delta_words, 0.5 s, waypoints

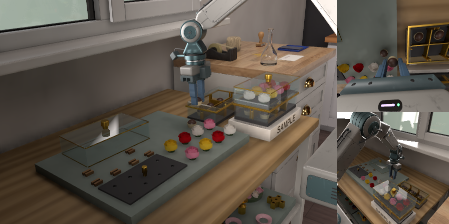R 84 372 1096, 5 100 -5, 61 1 79, 30. Base. Camera 480, -1 35 94, 100 4 0

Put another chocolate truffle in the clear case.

R right 108 down 7 away 128 tipaway 0 close 5 B500500500
